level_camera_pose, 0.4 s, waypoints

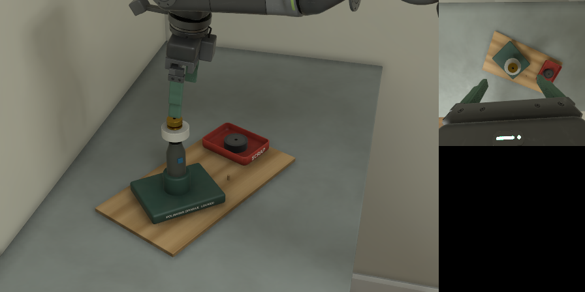R -60 583 1034, -10 99 6, 19 -4 98, 108. Camera 828, 0 56 83, 100 0 0
R485646508490599506519496598108

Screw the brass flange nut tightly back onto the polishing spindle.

R496640501467592520512483598110
